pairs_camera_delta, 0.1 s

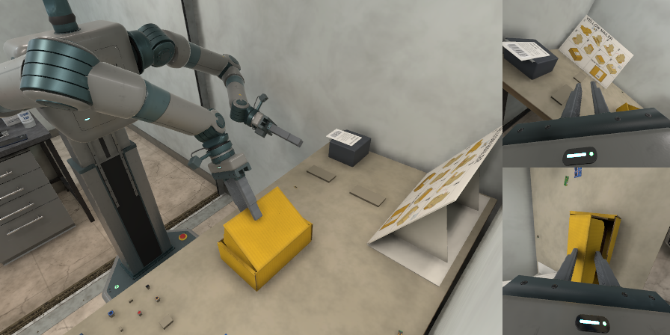R 0 124 816, 42 89 19, -54 7 84, 42. L 165 -90 1074, 81 49 -34, -33 -11 -94, 23. Base. Camera 715, -8 -80 -60

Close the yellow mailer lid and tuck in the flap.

R: position x=+1 y=+4 z=+2 rotation rx=-1.0 ry=+0.4 rz=-0.4 grip=+3 | L: position x=+4 y=-7 z=+10 rotation rx=-2.8 ry=-1.8 rz=-0.6 grip=+3 | base forward=+0 left=+0 turn_left=+0.0
